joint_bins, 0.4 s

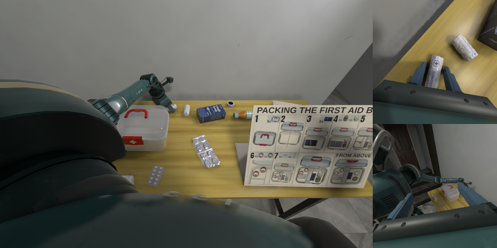R joints 51 29 -13 101 -51 89 -39, 391 -104 1251, -32 94 -9, 95 32 2, 110. L joints 35 44 -21 45 -113 61 -48, 549 508 767, 39 -17 -91, -39 -92 0, 43. Torso joints 428. Base. Head 38 48. Camera 92 48 1354, 53 41 -74, 61 -79 0

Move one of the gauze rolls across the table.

128 128 128 128 128 128 128 255 128 128 128 128 128 128 128 47 128 128 128 128 128 128
